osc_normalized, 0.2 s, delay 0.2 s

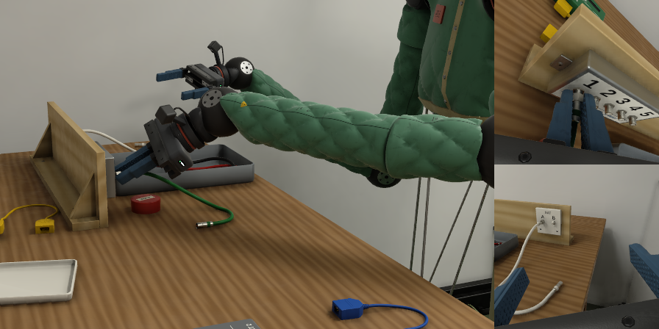R 725 -346 136, 91 41 -7, 41 -87 27, 110. L 897 269 81, 84 -15 -53, 14 -87 47, 11. Camera 976 1632 452, -21 -94 -25, -98 22 0

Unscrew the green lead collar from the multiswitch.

[0.004, -0.001, -0.003, 0.000, 0.000, 0.001, -1.00, -0.004, 0.000, -0.004, -0.160, -0.013, 0.003, 0.99]
